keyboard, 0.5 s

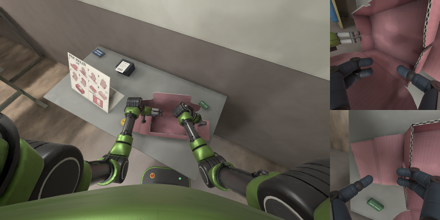R 200 902 349, 20 98 -1, -97 20 12, 46, tips 0 -32 129, 12 30 130, -12 31 130. L -43 871 416, 75 66 4, -65 73 22, 46, tips 0 32 130, 12 -31 130, -12 -31 130. Base. Camera 971, 0 89 46, 100 0 0

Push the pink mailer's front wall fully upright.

R> f2 index 0 1 1 middle 0 1 1 L> z11
